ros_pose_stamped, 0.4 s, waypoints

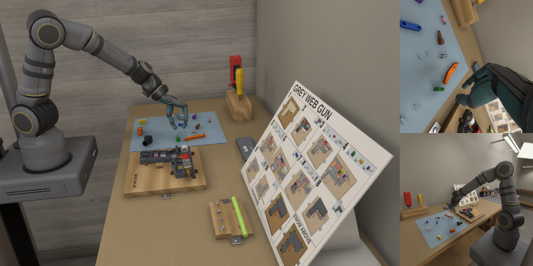R 485 76 65, 2 -35 -94, 100 9 -2, 7, tips 13 25 104, 13 54 105, 5 37 61. Base. Camera 477 -1007 535, 6 91 -42, 99 -10 -6
pose: {position: {x: 0.4854, y: 0.0762, z: 0.0652}, orientation: {x: 0.664, y: 0.726, z: -0.126, w: 0.126}}
gripper: {position: 0.0074}
thumb: {thumb_x: 0.0130, thumb_y: 0.0255, thumb_z: 0.1040}
index: {index_x: 0.0131, index_y: 0.0545, index_z: 0.1049}
middle: {middle_x: 0.0054, middle_y: 0.0365, middle_z: 0.0608}
base: {forward: 0.0000, left: 0.0000, turn_left: 0.000}

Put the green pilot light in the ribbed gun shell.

pose: {position: {x: 0.4910, y: 0.0654, z: 0.0637}, orientation: {x: 0.501, y: 0.862, z: -0.042, w: 0.056}}
gripper: {position: 0.0031}
thumb: {thumb_x: 0.0128, thumb_y: 0.0291, thumb_z: 0.1031}
index: {index_x: 0.0131, index_y: 0.0508, index_z: 0.1040}
middle: {middle_x: 0.0054, middle_y: 0.0366, middle_z: 0.0591}
base: {forward: -0.0001, left: 0.0001, turn_left: 0.000}
